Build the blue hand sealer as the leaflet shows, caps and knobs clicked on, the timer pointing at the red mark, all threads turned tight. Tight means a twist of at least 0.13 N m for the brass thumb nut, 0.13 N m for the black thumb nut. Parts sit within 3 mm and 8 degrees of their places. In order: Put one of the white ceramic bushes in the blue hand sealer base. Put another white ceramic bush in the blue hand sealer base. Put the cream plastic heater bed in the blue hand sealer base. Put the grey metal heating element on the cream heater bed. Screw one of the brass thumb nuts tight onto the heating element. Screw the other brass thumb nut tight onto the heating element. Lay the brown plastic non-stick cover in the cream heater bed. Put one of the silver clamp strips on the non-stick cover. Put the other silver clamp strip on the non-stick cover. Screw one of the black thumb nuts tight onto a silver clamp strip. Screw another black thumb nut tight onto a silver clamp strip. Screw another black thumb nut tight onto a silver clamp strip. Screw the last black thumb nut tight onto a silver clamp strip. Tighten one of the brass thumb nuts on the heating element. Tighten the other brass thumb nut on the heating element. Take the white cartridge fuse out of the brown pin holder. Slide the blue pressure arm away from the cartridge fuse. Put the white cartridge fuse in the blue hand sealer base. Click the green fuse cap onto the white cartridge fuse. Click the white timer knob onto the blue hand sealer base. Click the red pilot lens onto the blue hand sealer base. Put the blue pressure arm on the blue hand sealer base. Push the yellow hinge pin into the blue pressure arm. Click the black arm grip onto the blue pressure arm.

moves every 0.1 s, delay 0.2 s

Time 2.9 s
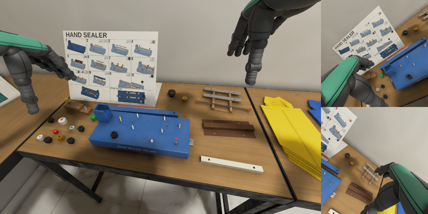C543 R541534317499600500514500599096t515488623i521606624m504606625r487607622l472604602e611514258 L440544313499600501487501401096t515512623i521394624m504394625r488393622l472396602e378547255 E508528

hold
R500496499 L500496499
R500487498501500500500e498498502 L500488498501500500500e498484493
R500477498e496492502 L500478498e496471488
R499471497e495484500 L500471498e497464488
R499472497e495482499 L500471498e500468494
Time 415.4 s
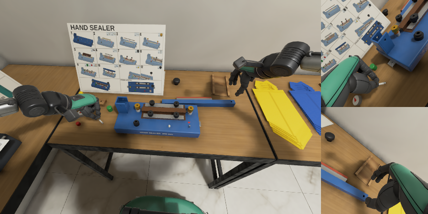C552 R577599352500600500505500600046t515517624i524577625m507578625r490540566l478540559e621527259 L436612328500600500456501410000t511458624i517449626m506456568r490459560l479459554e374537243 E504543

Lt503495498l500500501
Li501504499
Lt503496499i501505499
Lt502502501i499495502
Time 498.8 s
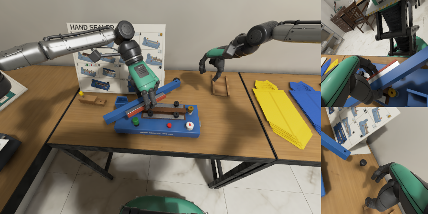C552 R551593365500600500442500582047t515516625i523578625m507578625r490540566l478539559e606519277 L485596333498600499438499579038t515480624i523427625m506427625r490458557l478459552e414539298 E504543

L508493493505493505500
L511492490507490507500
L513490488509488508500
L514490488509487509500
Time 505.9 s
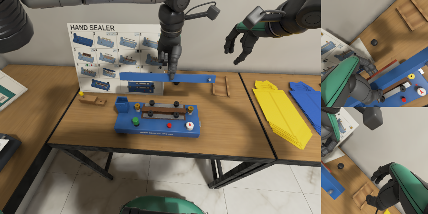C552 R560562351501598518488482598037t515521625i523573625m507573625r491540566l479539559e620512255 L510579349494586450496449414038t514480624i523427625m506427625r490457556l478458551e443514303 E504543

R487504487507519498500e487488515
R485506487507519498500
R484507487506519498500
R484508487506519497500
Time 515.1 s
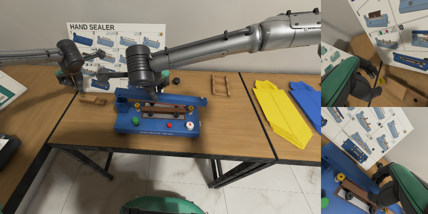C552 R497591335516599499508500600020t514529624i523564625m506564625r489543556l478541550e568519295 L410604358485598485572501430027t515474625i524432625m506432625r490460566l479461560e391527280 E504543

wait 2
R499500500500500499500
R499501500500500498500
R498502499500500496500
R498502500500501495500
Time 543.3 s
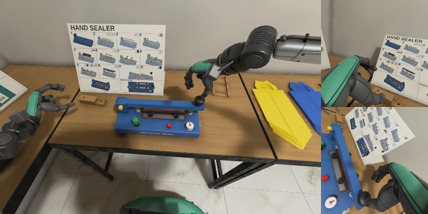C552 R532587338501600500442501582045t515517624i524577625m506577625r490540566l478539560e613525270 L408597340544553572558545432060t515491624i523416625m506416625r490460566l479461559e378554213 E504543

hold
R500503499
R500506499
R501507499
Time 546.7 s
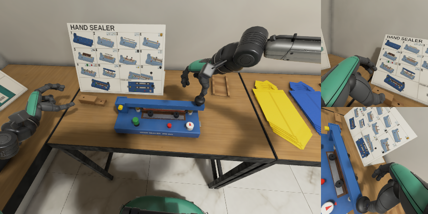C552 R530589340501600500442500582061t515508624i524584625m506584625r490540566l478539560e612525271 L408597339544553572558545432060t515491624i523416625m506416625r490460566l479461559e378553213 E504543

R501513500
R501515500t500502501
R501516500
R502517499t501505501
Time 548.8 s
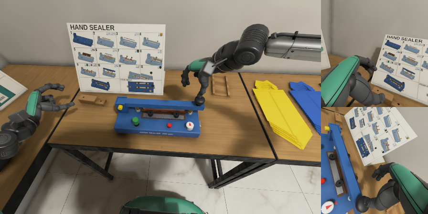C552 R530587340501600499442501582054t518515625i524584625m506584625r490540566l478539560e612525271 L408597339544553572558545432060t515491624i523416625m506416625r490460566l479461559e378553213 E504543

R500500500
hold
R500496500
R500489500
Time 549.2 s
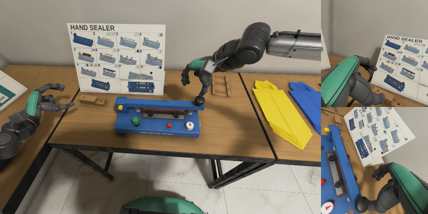C552 R530587340501600500442501582059t515510624i524584625m506584625r490540566l478539560e612525271 L408597339544553572558545432060t515491624i523416625m506416625r490460566l479461559e378553213 E504543

R508483499500499500500
R522479496500496500500e513495482
R537481495500494501500e520497471
R548490493500492501500
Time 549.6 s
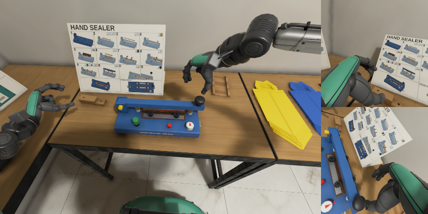C552 R534581339501600500440501580060t515510624i524584625m506584625r490540566l478539560e615524267 L408597339545553572558545432060t515491624i523416625m506416625r490460566l479461559e378553213 E504543

R554497492500491500500
R556501492499490499500
R555500493500490499500
R552500494500491500500
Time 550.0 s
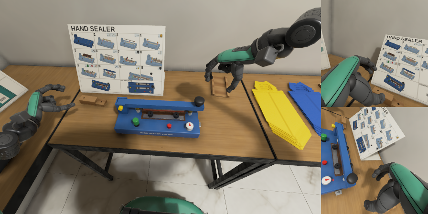C552 R555579336500600500431500572060t515509624i524584625m506584625r490540566l478539560e624527253 L408597340544553572558545432060t515491624i523416625m506416625r490460566l479461559e378554214 E504543

R542501495500492500500
R527505496
R513505498500497499500
hold
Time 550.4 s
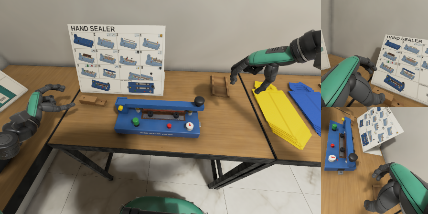C552 R573579334499600500424500565060t515509624i524584625m506584625r490540566l478539560e627531244 L408597340544553572558545432060t515491624i523416625m506416625r490460566l479461559e378554214 E504543

hold
R500500500
hold
hold
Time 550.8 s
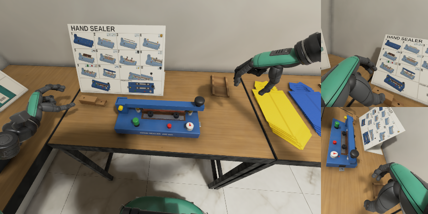C552 R574580334500600500423500563060t515509624i524584625m506584625r490540566l478539560e627531244 L408597340544553572558545432060t515491624i523416625m506416625r490460566l479461559e378554213 E504543

hold
hold
hold
hold
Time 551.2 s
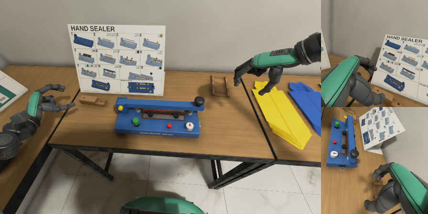C552 R574580334500600500423500563060t515509624i524584625m506584625r490540566l478539560e627531244 L408597340544553572558545432060t515491624i523416625m506416625r490460566l479461559e378554213 E504543

hold
hold
hold
hold
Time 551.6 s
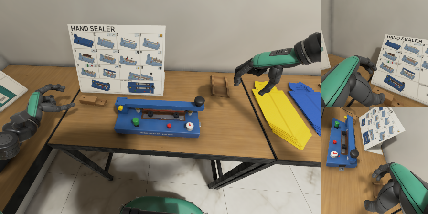C552 R574580334500600500423500563060t515509624i524584625m506584625r490540566l478539560e627531244 L408597340544553572558545432060t515491624i523416625m506416625r490460566l479461559e378554213 E504543

done
